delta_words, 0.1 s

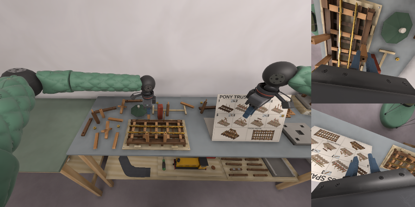R 436 432 385, 0 100 0, -85 0 -52, 30. L -45 572 535, 1 100 0, 2 0 100, 17. Base. Head 1 43. Camera 1594, 0 69 73, 100 0 0

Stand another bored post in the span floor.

R right 0 L down 22 near 1 tipaway 0 close 17 B500500500 E499500
